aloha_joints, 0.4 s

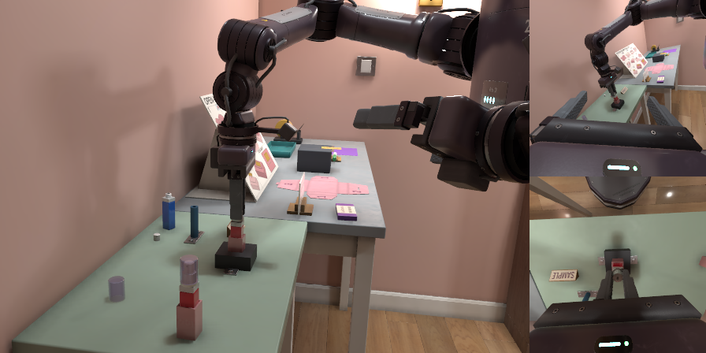R joints 106 36 -113 96 -75 12 163, 502 -178 100, -1 0 -100, 26 97 -1, 17. L joints -24 41 34 143 -62 29 -145, 342 119 278, 29 -95 -13, -90 -22 -37, 110. Torso joints 742. Base. Camera 579 622 359, -15 -96 -24, -99 15 3
[-0.413, 0.710, 0.596, 2.501, -1.086, 0.504, -2.539, 1.00, 1.845, 0.629, -1.980, 1.671, -1.313, 0.201, 2.853, 0.15, 0.742, 0.000, 0.000, 0.000]

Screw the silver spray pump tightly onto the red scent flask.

[-0.412, 0.710, 0.596, 2.501, -1.086, 0.504, -2.539, 1.00, 1.844, 0.631, -1.978, 1.671, -1.314, 0.203, 2.861, 0.29, 0.742, 0.000, 0.000, 0.000]
